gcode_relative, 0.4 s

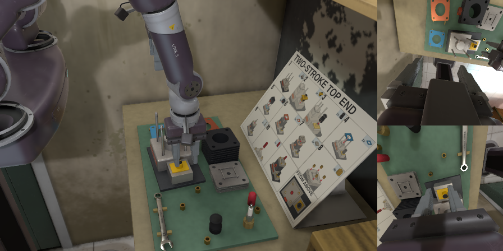R 416 -69 115, 1 1 -100, -100 -3 -1, 37. L 383 157 300, 0 0 -100, 0 -100 0, 94. Base. Camera 291 -697 677, 17 80 -58, 98 -21 0

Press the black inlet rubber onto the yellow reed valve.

T1 G91 G1 X22.2 Y-83.4 Z-4.3 A-0.1 B-0.1 C-6.4 S43.9
T2 G91 G1 X0.2 Y-0.4 Z0.0
